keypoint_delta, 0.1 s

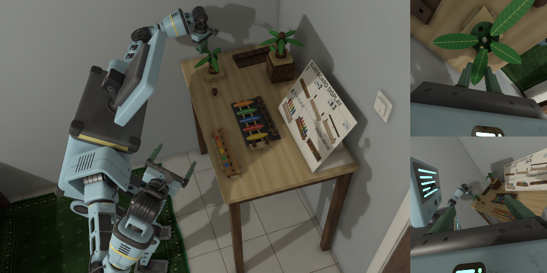R -187 943 771, 36 7 93, 85 39 -35, 110. L -133 1235 1739, -2 100 2, -66 0 -75, 29. Base. Camera 1379, -7 74 67, 99 10 0

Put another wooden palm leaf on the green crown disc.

R500500500500500500500500500 L503506501517500519479500476 B500500500
